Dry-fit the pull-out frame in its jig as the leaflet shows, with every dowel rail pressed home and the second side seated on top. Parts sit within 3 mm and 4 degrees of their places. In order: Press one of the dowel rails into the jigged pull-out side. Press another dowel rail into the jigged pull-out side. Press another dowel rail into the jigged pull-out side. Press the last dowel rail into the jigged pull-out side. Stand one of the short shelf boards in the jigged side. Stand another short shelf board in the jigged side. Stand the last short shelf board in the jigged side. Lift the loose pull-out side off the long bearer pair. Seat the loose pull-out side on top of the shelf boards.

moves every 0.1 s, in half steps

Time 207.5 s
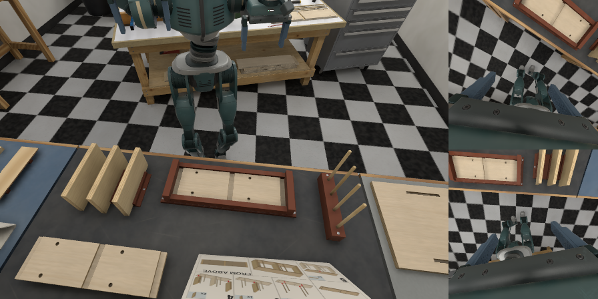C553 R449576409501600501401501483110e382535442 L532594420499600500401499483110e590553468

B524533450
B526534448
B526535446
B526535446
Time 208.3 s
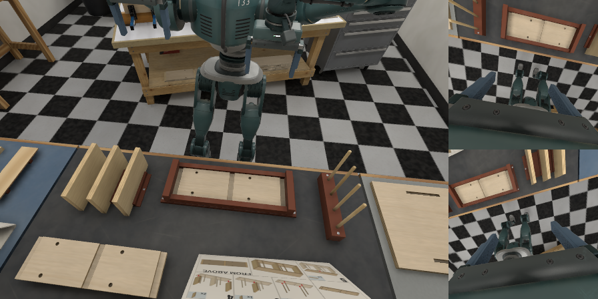C553 R450576401501600501401501515110e398535455 L532594386499600500401499515110e603553413

B521529456
B518526461
B516522467
B513518473
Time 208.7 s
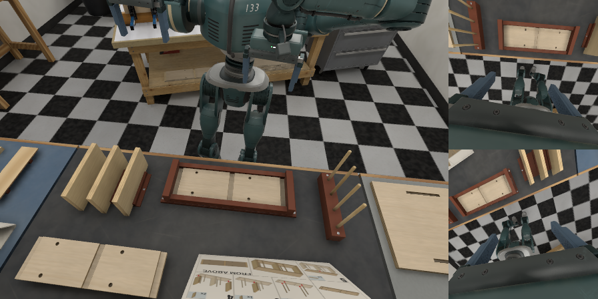C553 R450576399501600501403501526110e404535458 L530594375499600500403499525110e603553392

B510514478
B507510485
B503505492
hold
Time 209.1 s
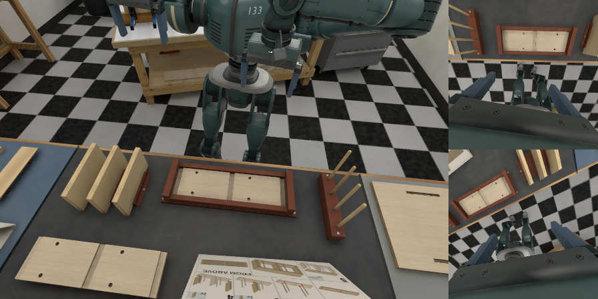C553 R450576398501600501405501530110e407535459 L529594370499600500405499530110e602553383

hold
hold
hold
hold
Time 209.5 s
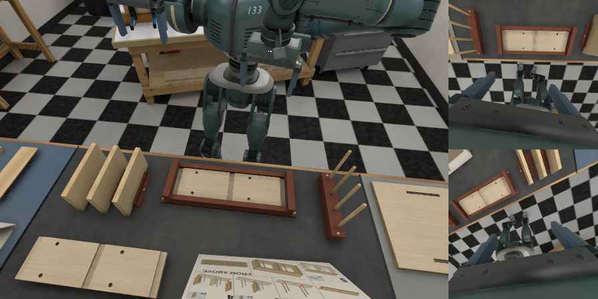C553 R449576398501600501405501530110e407535459 L529594371499600500405499530110e602553383

hold
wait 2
R503502498500502497500
R511506494500504493500
R516508491499506488500
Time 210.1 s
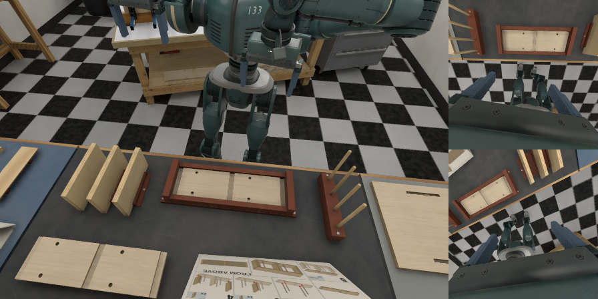C553 R450576398503600500405503532110e407535459 L529594371499600500405499530110e602553383

R522510486498510484500
R529512483496514478500
R536512478497518472500
R541512474499520468500
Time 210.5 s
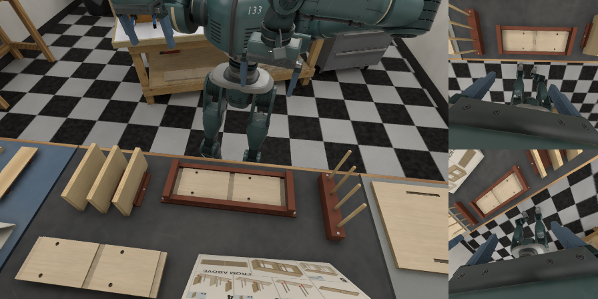C553 R457579394519598498411518541110e405538457 L529594371499600500405499530110e602553383

R545510471499524463500
R550508467501530459500
R551502464505534454500
R551496458507538450500
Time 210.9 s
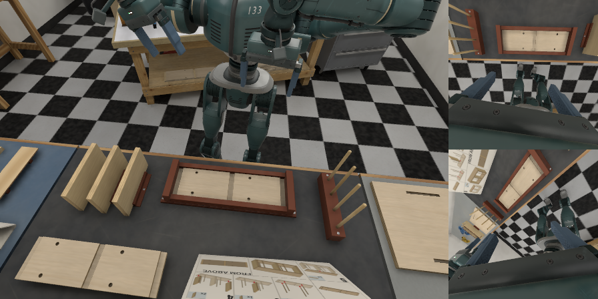C553 R467580387547588492432542560110e402544454 L529594371499600500405499530110e602553383

R548490451510544444500
R542484446515548441500
R531480439520552437500
R518476431523556435500
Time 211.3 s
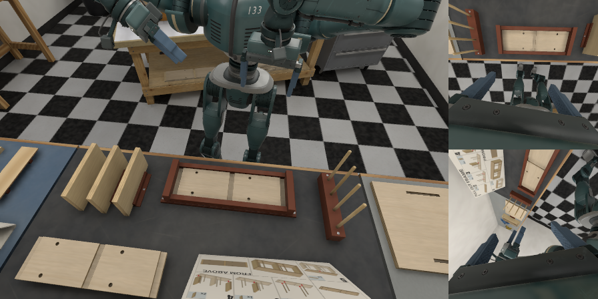C553 R477577375575562479480553582110e398552452 L529594371499600500405499530110e602553383

R502474423528560431500
R484474417533562427500
R463480412537564424500
R441492409541566421500
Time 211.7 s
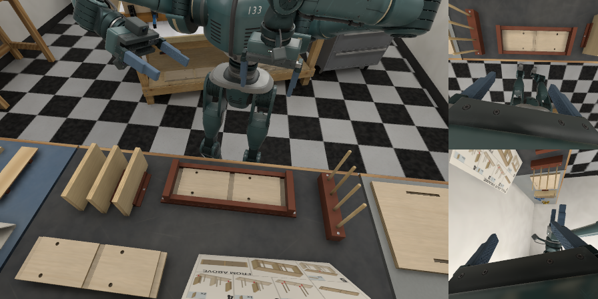C553 R474571357583527452543523587110e394561451 L529594371499600500405499530110e602553383

R417508407544570419500
R395524411545572418500
R375546422547572416500
R358570435547574416500
